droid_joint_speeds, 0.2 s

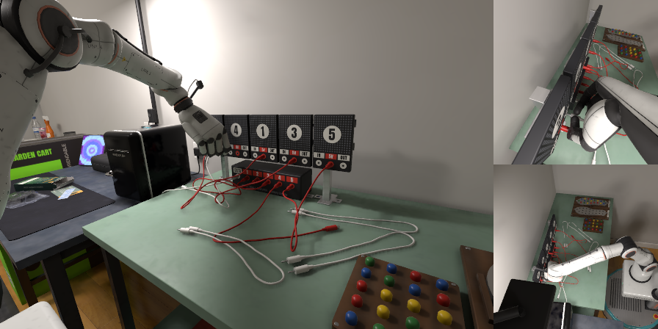R joints -28 31 71 -58 89 111, 735 204 899, 40 23 -89, -3 -97 -26, 0, tips 25 53 155, 26 79 157, 9 64 91, -14 61 81, -31 59 74. Torso joints 328. Base. Camera 125 -385 1097, 77 58 -28, 59 -81 -6

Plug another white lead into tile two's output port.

[0.00, 0.00, -0.01, 0.00, 0.01, -0.01, 1.00, 0.000, 0.000, 0.000, 0.000, 0.000, 0.000, 0.000, 0.000, 0.000, 0.000, 0.000, 0.000, 0.000, 0.000, 0.000, 0.000, 0.000, 0.000, 0.00]
